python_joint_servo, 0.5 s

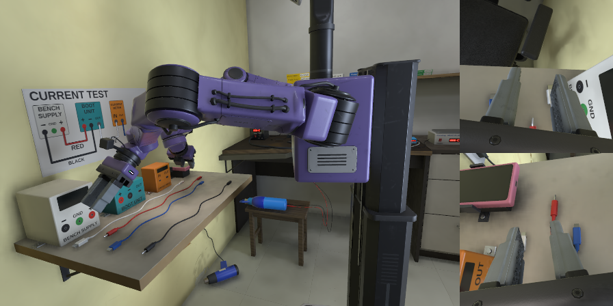R joints 116 4 43 82 60 115 118, 548 -180 94, 11 -74 -66, -99 -3 -13, 32. L joints 106 30 62 89 23 114 92, 621 271 118, 37 65 -66, 91 -38 13, 36. Torso joints 688. Base. Camera 146 784 360, 22 -95 -22, -98 -21 -7
right.servo_j([2.016, 0.063, 0.753, 1.432, 1.041, 2.000, 2.056])
right.gripper.move(0.032)
left.servo_j([1.843, 0.531, 1.076, 1.551, 0.404, 1.992, 1.611])
left.gripper.move(0.036)
torso.move(0.688)
base.move(0.000, 0.000, 0.000)

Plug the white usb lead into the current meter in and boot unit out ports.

right.servo_j([1.864, 0.018, 0.723, 1.218, 1.014, 1.927, 2.019])
left.servo_j([1.638, 0.377, 1.116, 1.226, 0.400, 1.823, 1.641])
